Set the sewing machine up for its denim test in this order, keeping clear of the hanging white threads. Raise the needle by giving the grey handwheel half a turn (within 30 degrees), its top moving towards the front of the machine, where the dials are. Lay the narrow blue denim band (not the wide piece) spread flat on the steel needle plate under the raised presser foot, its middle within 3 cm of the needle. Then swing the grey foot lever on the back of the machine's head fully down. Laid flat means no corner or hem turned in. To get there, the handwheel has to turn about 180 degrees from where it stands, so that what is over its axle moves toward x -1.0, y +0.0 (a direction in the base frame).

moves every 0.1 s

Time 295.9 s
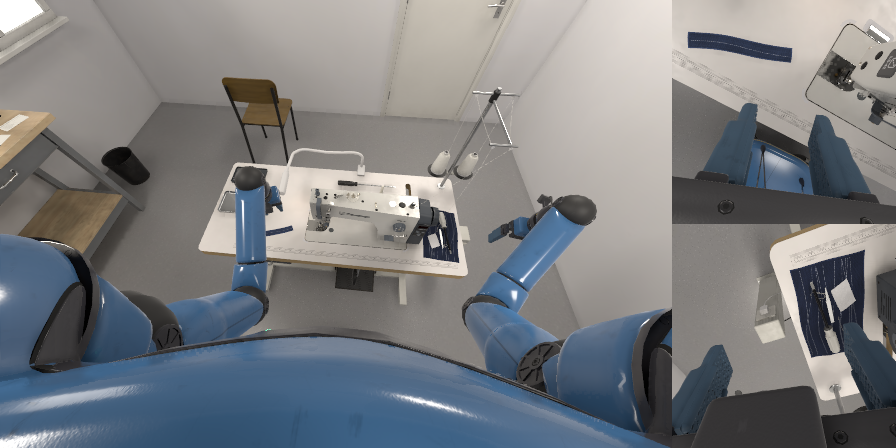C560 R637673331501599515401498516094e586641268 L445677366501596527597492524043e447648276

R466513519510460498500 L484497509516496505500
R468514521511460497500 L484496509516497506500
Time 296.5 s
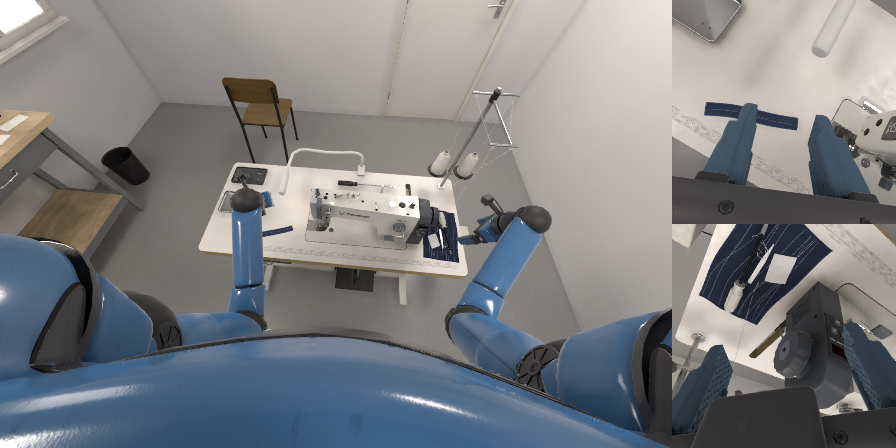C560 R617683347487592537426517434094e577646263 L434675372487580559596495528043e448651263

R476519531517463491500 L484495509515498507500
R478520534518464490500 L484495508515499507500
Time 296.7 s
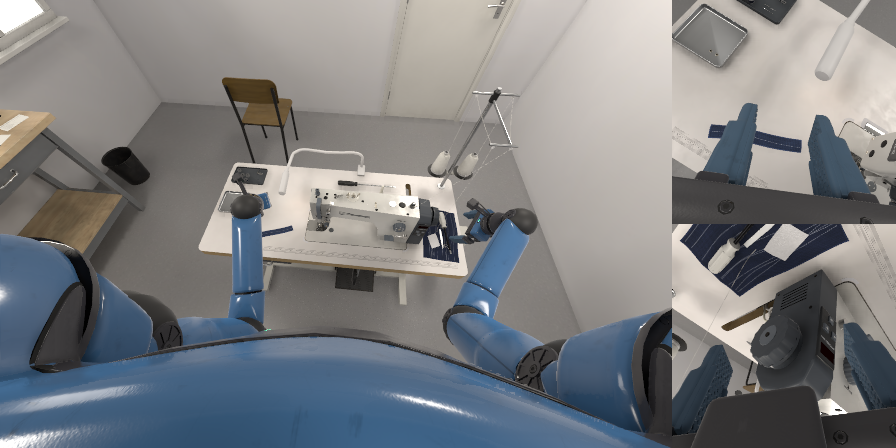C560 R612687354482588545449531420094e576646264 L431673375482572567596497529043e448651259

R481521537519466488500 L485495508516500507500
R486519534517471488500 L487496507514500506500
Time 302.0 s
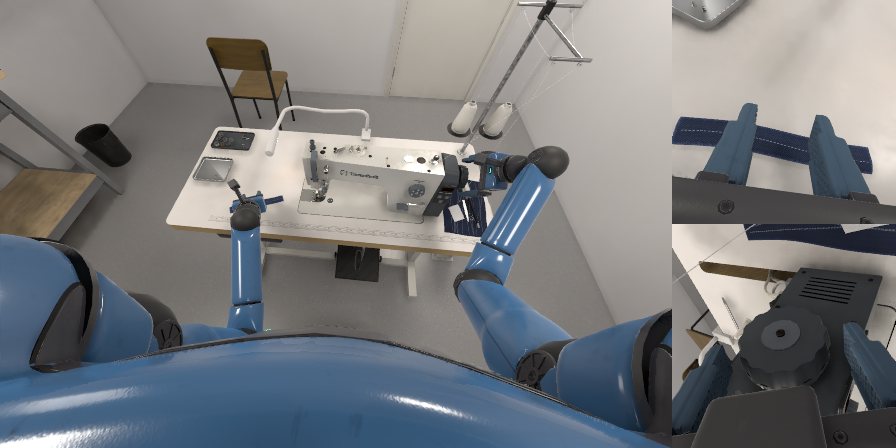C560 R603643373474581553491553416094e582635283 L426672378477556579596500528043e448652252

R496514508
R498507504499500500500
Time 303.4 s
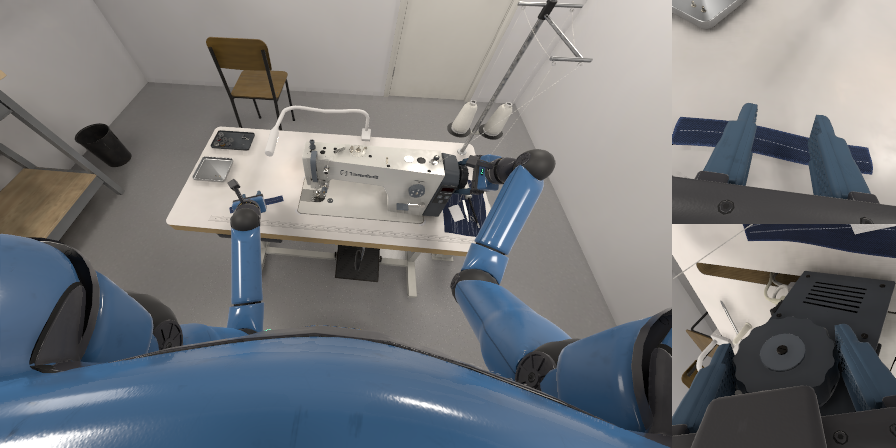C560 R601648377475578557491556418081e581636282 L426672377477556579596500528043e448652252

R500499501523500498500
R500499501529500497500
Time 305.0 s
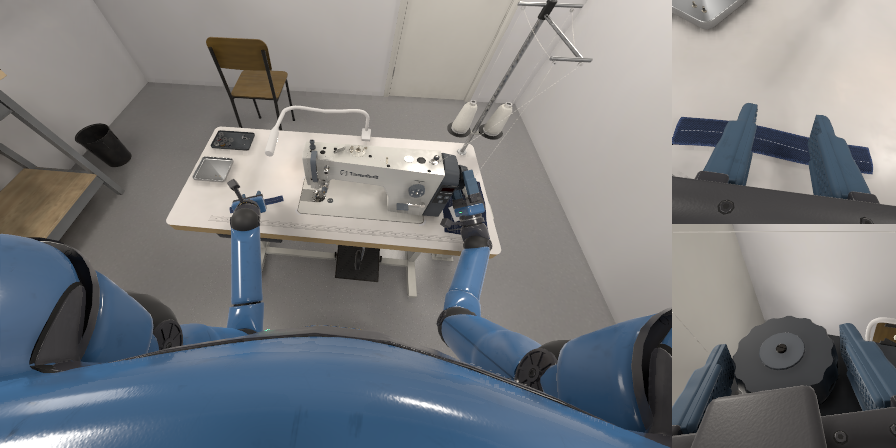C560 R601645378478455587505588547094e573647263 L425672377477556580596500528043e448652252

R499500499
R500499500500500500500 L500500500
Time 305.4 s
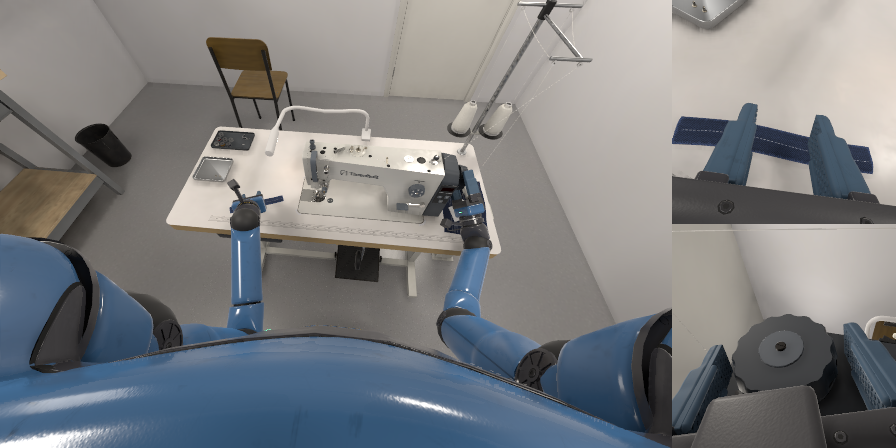C560 R601645378478458588504590544094e572647262 L425672377477556579596500528043e448652252

R500501501483500502500
R499501500478500502500
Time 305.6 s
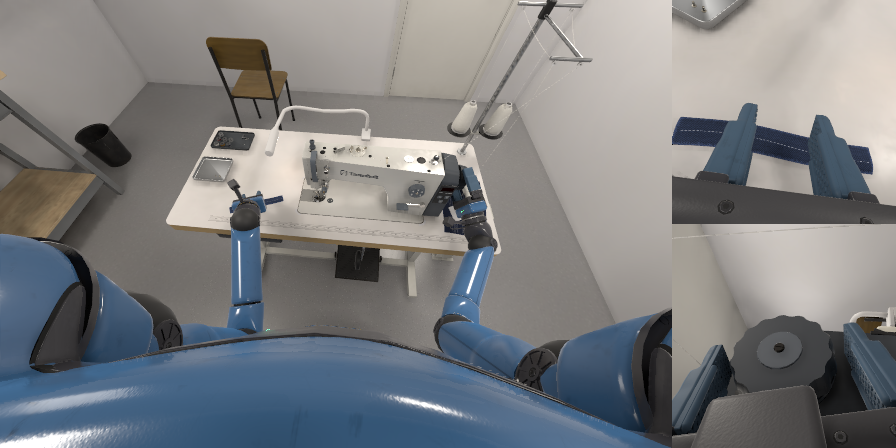C560 R601645378478467592503594535094e570648259 L425672377477556579596500528043e448652252

R500501500475499502500
R501502500473500503500
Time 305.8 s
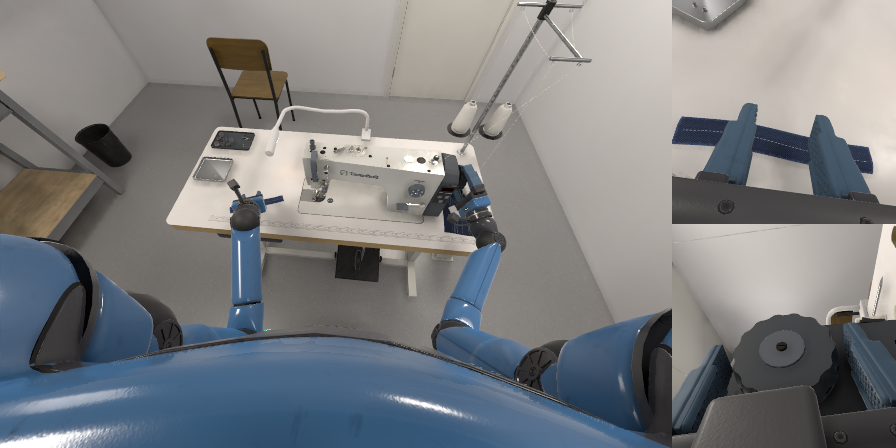C560 R601645378478489597501599511094e569649256 L425672378477556580596500528043e448652252

R501503500472500503500
R500503500472500503500
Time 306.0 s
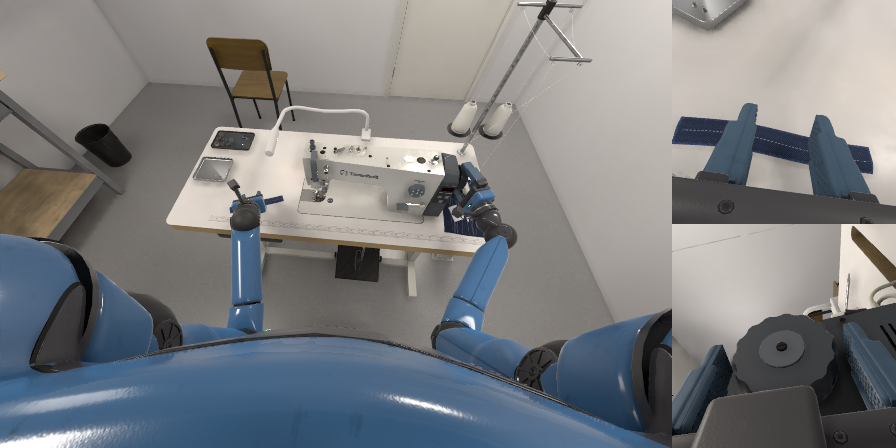C560 R601646378478509597499600490094e568649255 L425672377477556580596500528043e448652252

R500504500470500503500
R500505499464500504500
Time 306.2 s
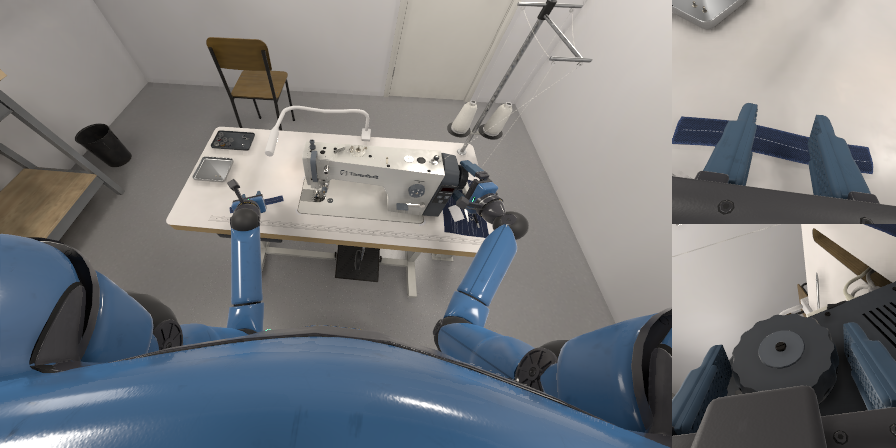C560 R601647378477531592497594467094e570648258 L425672377477556580596500528043e448652252

R501504498460501504500
R502504498460501504500
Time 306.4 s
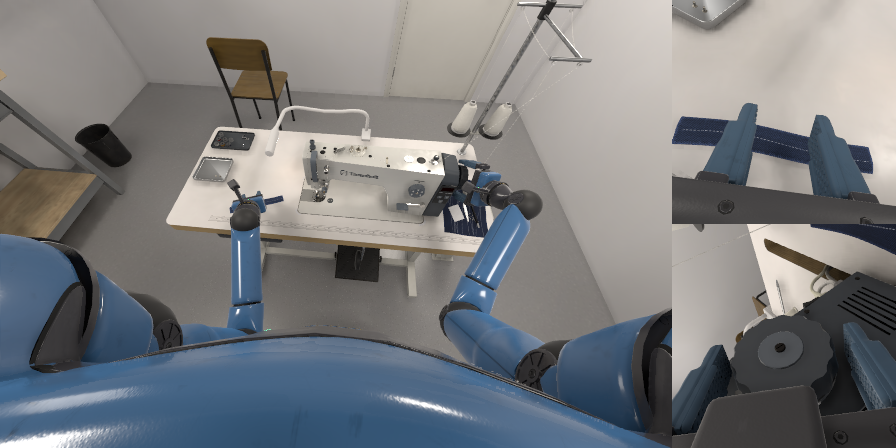C560 R601647378477551583494584447094e574645266 L425672377477556580596500528043e448652252

R501503498463500504500
R500502497470500503500
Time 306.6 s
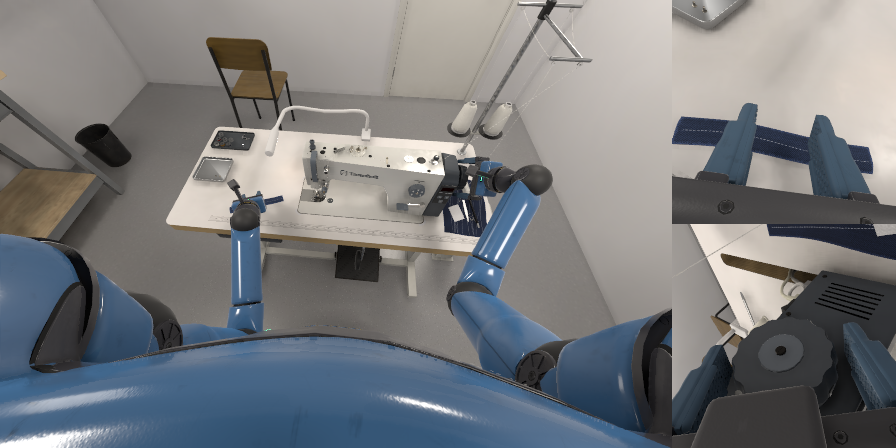C560 R601648377475574562491562422094e579640276 L425672377477556580596500528043e448652252

R499501497479500502476
R499500498489499501500
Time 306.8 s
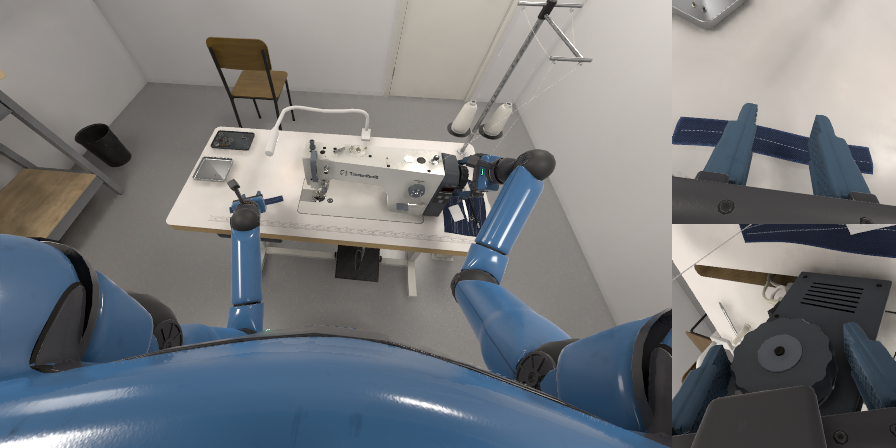C560 R601649376474581553490553416094e581636282 L425672377477556579596500528043e448652252

hold
hold
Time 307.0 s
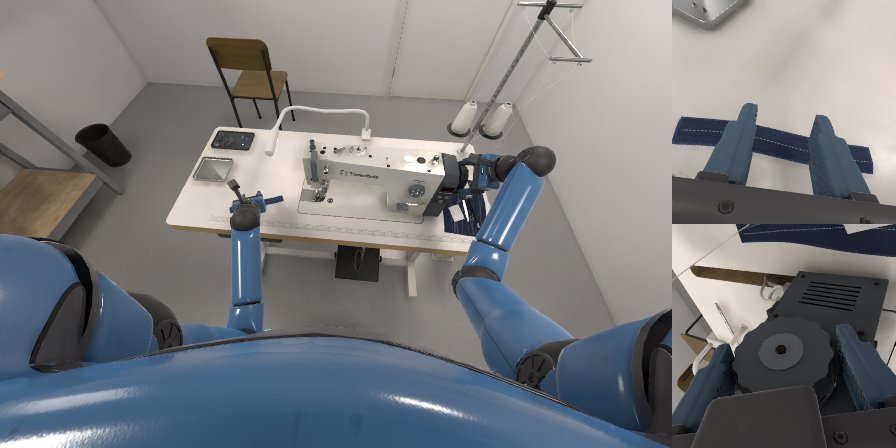C560 R601648377474582551491550414081e582635284 L425672377477556579596500528043e448652252

hold
hold
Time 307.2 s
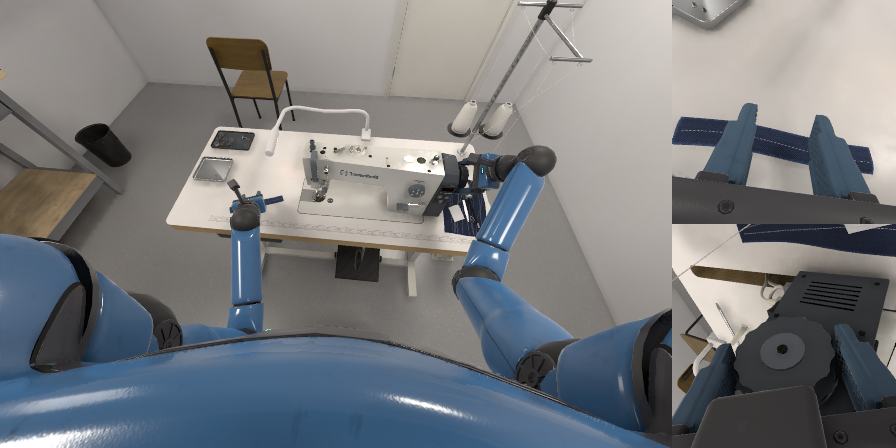C560 R601648377474582551491550414081e582635284 L425672377477556579596500528043e448652252

R499501499502500500500
R499501500508500499500
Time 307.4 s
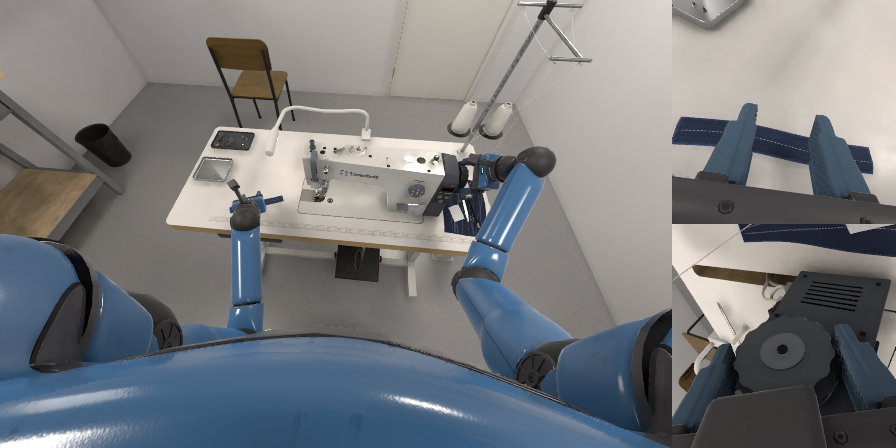C560 R601648377474581553491552415081e581635283 L425672377477556579596500528043e448652252

R500501500516500498500
R500500501524500498500
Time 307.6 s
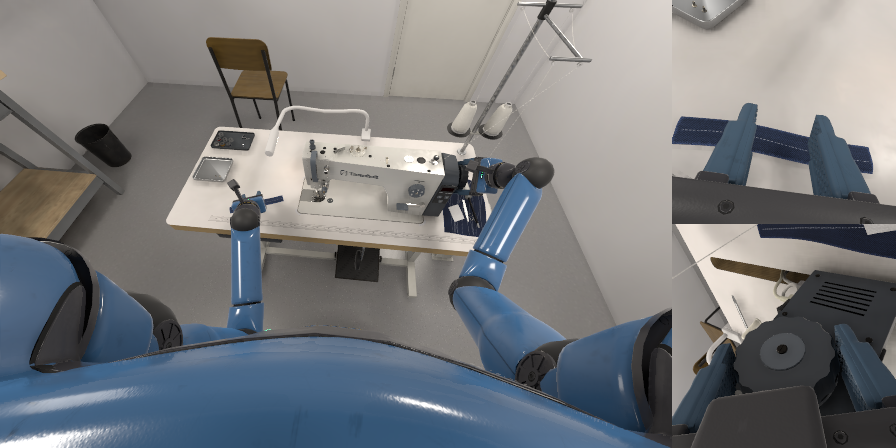C560 R601648377475573564492565424081e580638279 L425672377477556580596500528043e448652252

R499499501530500497500
R499499501533500496500
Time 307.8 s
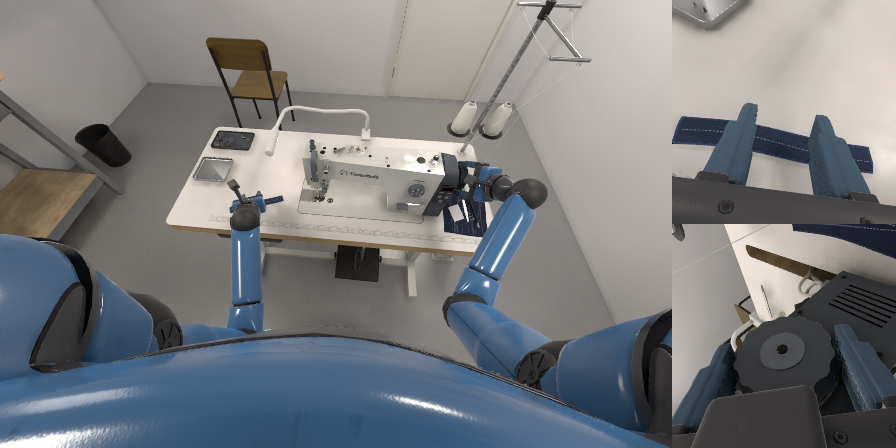C560 R601647378477555580494581442081e576643271 L425672377477556580596500528043e448652252

R499498501535500496500
R499498500535499496500 L500500501
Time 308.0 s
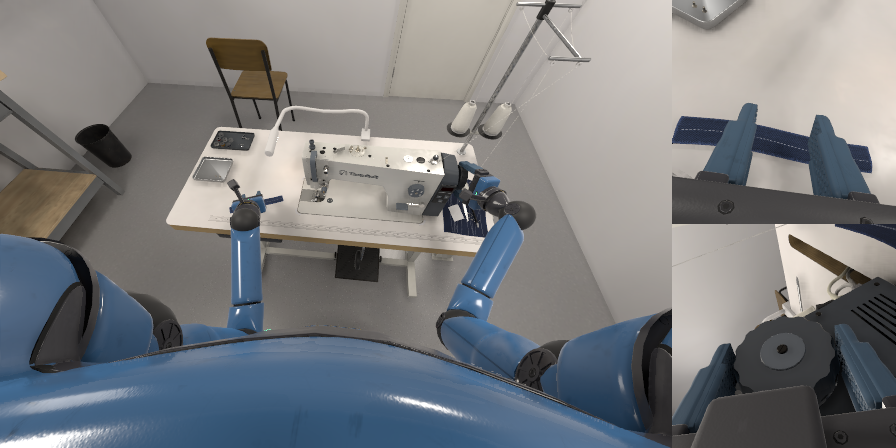C560 R601647379478532592496594466081e572647262 L425672378477556580596500528043e448652253

R499498500533500497500
R499498499529500497500
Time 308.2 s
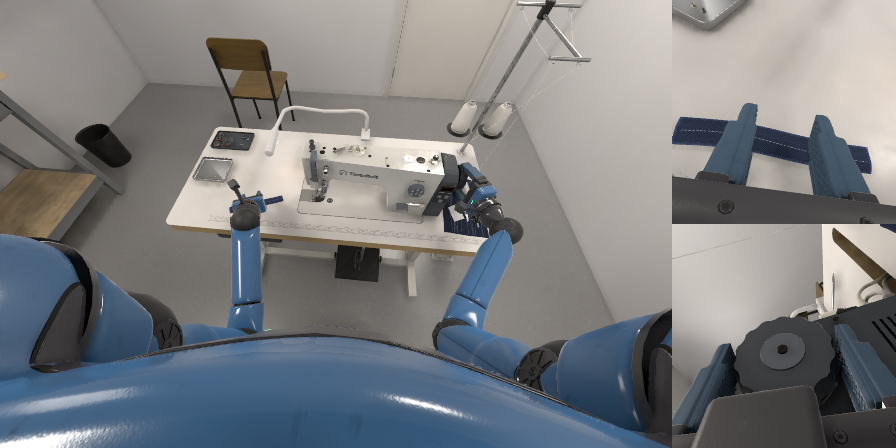C560 R601646378478509597499600491081e569649257 L425672378477556580596500528043e448652252

R499498499527501498500
R498499499526501498500
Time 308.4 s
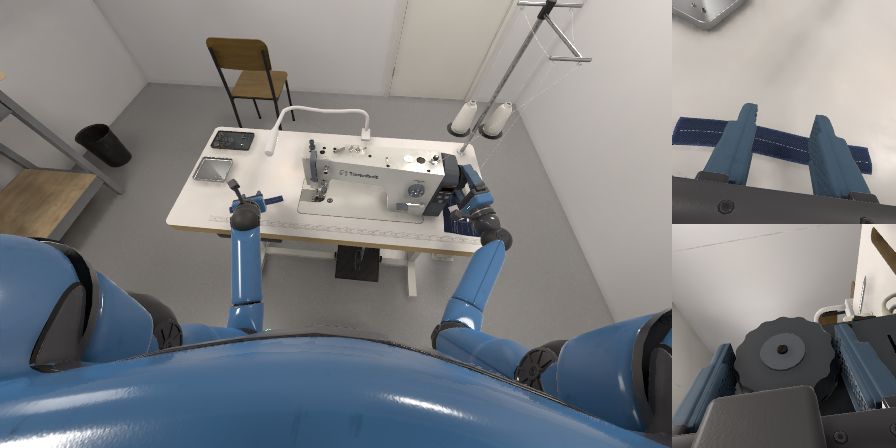C560 R601645378478489597501599511081e568649255 L425672377477556579596500528043e448652252

R498499499526500498500
R498499499524500498500
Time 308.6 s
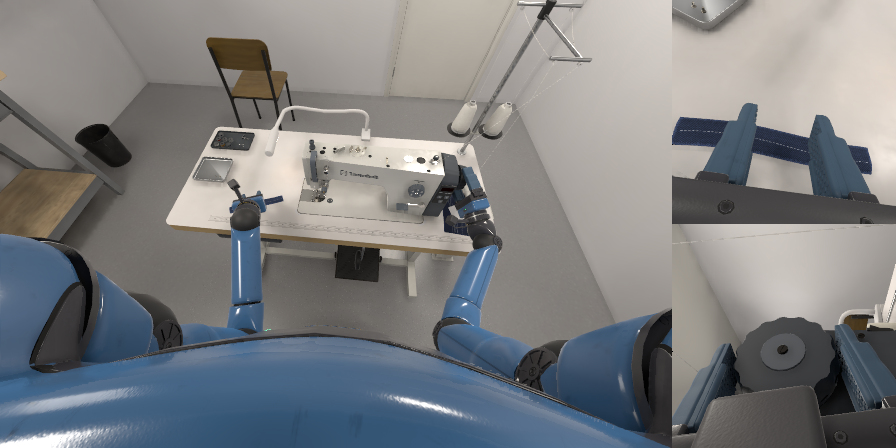C560 R601645378478470593504595531081e569649257 L425672378477556579596500528043e448652252

R498499499519500499500
R498500499514500499513
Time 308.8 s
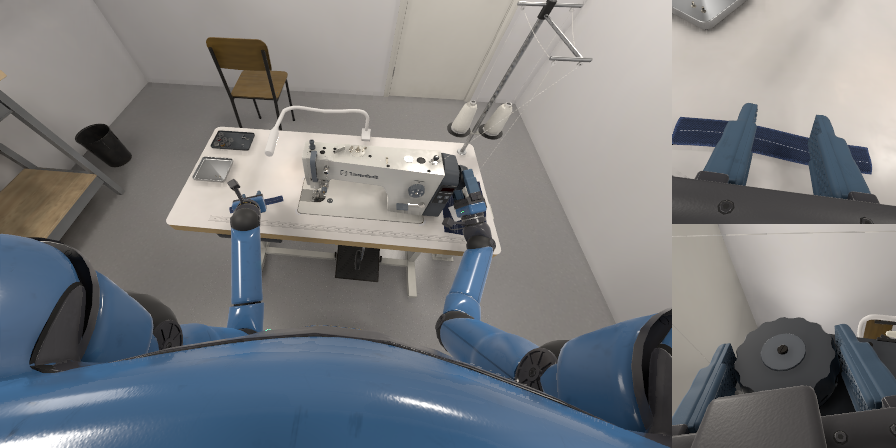C560 R601644378478459588505590543081e571647261 L425672377477556579596500528043e448652252

R498500499507500500500
L499500499
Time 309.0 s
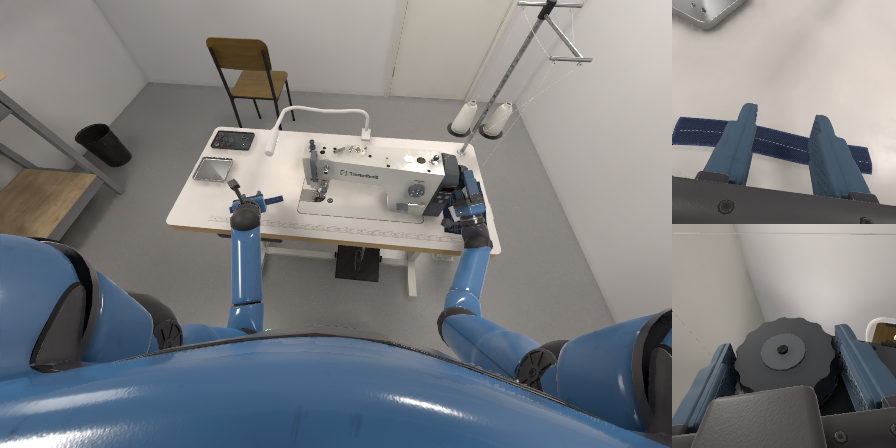C560 R601644378478455587505588547080e572647263 L425672377477556580596500528043e448652252

hold
R499501499
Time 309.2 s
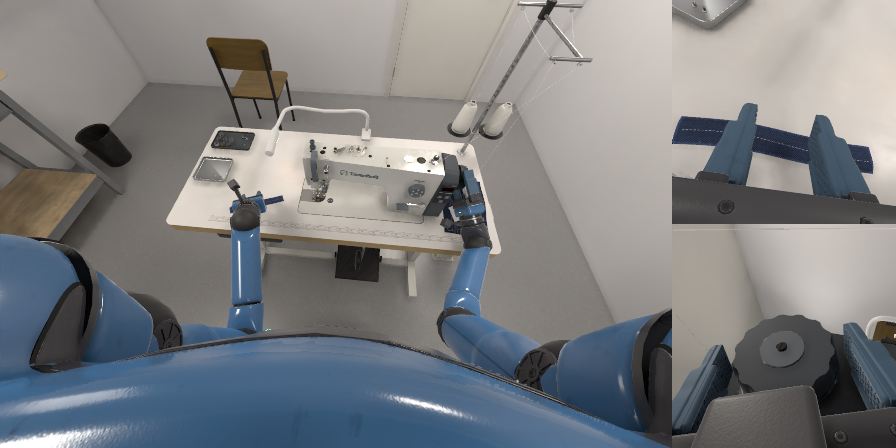C560 R601645378478455587505588547094e573647263 L425672377477556580596500528043e448652252

hold
R501500500
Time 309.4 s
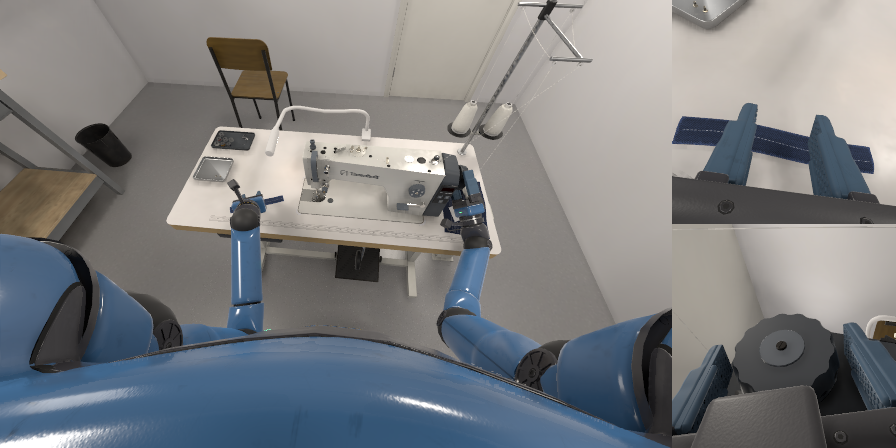C560 R601645378478455587505588547094e573647263 L426672377477556580596500528043e448652252

hold
hold
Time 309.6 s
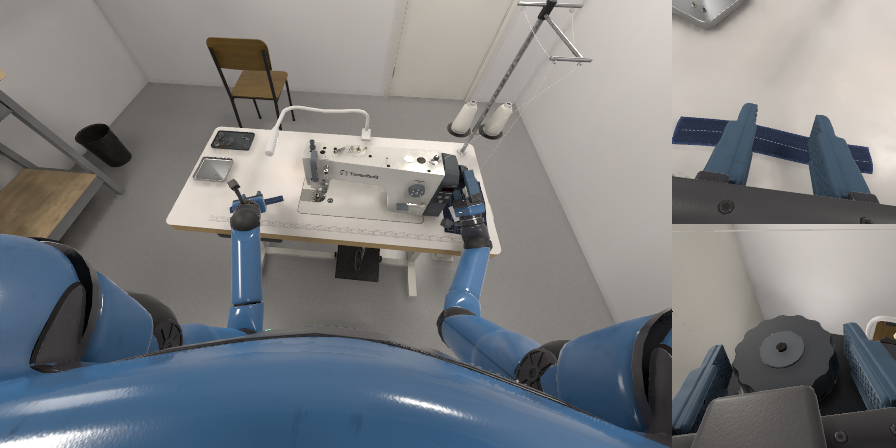C560 R601645378478455587505588547094e572647263 L426672377477556580596500528043e448652252

hold
R502505489495500501500 L498509506
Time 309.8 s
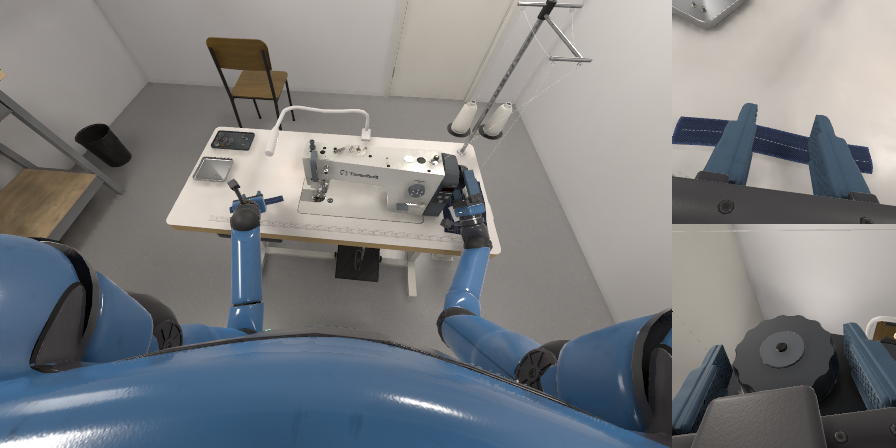C560 R601645377478456587504589546094e572647263 L426672378477556580596500528043e448652252

R506510477490500501500 L496519512501500501500
R508510465485500501500 L497521510
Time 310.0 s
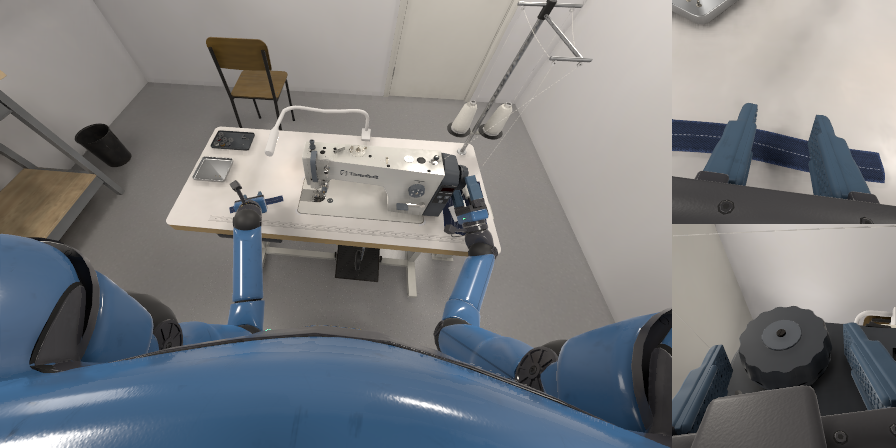C560 R603647371478465591504593537094e570649257 L425677381476555580596500528043e448652254

R509507457482500502500 L499519505
R510502454480500502500 L499515501
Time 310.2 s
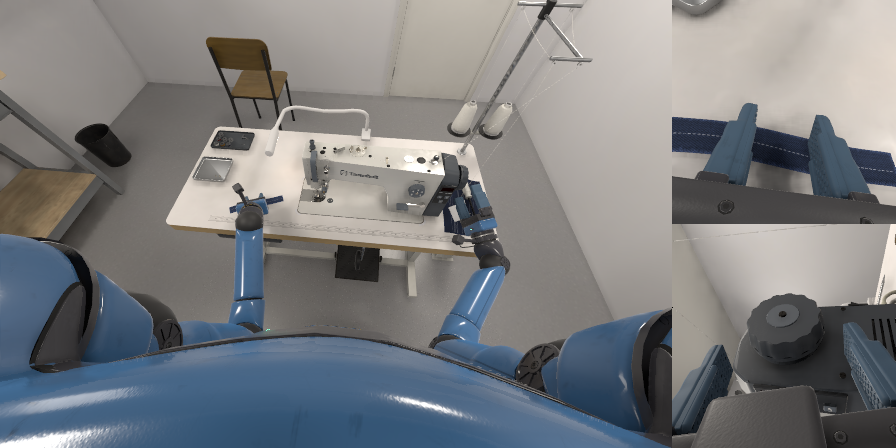C560 R605649361479478595502597523094e565651248 L424681382476555580596500528043e448652255

R509497456481500502500 L500510499
R508493464484500502500 L500505499
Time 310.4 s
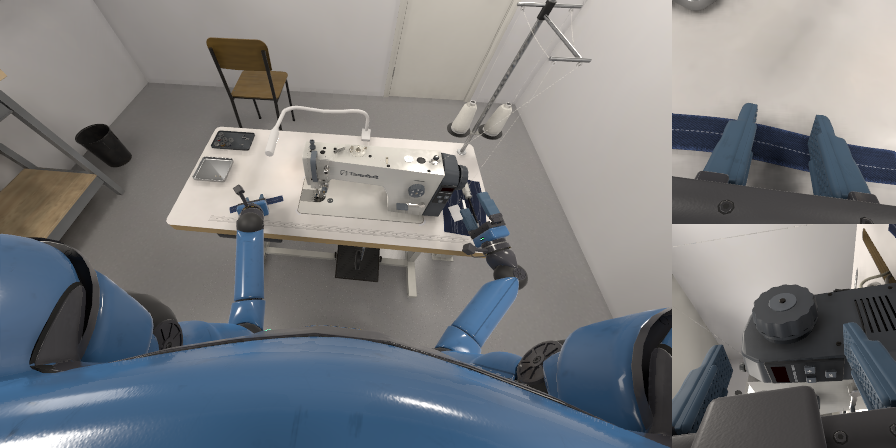C560 R607648352480492598501600509094e560652242 L424682382476554581596500528043e448652256

R506492473488500502500
R503495487493500501500
